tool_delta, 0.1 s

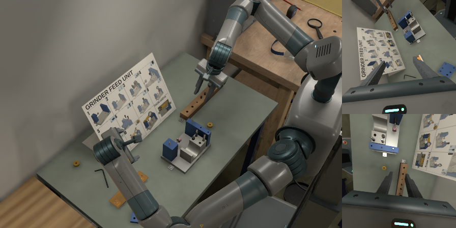R 185 1309 1242, -18 98 8, -77 -19 61, 44. L -104 1227 908, 16 75 64, 53 48 -70, 99. Camera 1487, 3 76 65, 100 -4 0

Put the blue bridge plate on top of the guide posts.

R432533498489502500502 L476564504477483523498
